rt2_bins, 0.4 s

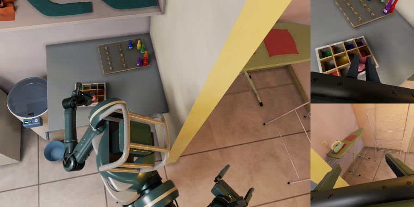R 353 -315 485, 91 24 -33, 24 -97 -5, 110. L 39 499 129, 61 38 -69, 52 -85 -1, 16. Base. Camera -42 -220 1433, 27 33 -91, 85 -52 6

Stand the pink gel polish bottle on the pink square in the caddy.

0 128 128 128 128 128 128 0 128 128 106 128 128 128 231 128 128 128
